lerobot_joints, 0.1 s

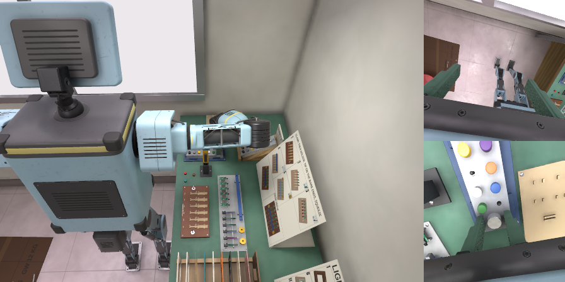R joints 67 87 -96 115 -110 57 124, 275 -464 43, 1 0 -100, 100 0 1, 32. L joints -17 145 38 97 137 -83 36, 418 261 475, 0 0 -100, 0 -100 0, 110. Torso joints 512. Base. Camera -574 -401 1146, 63 -2 -77, -3 -100 0
{"right_j1.pos": 66.9, "right_j2.pos": 86.9, "right_j3.pos": -95.7, "right_j4.pos": 115.1, "right_j5.pos": -110.0, "right_j6.pos": 56.8, "right_j7.pos": 124.4, "right_grip.pos": 29, "left_j1.pos": -17.2, "left_j2.pos": 145.5, "left_j3.pos": 38.4, "left_j4.pos": 97.4, "left_j5.pos": 137.4, "left_j6.pos": -82.7, "left_j7.pos": 35.9, "left_grip.pos": 100, "t1.pos": 511.7, "forward.pos": 0.0, "left.pos": 0.0, "turn_left.pos": 0.0}

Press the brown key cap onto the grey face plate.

{"right_j1.pos": 67.1, "right_j2.pos": 87.5, "right_j3.pos": -95.4, "right_j4.pos": 115.7, "right_j5.pos": -109.7, "right_j6.pos": 57.3, "right_j7.pos": 124.3, "right_grip.pos": 29, "left_j1.pos": -17.2, "left_j2.pos": 145.5, "left_j3.pos": 38.4, "left_j4.pos": 97.4, "left_j5.pos": 137.4, "left_j6.pos": -82.7, "left_j7.pos": 35.9, "left_grip.pos": 100, "t1.pos": 511.8, "forward.pos": 0.1, "left.pos": 0.0, "turn_left.pos": 0.0}
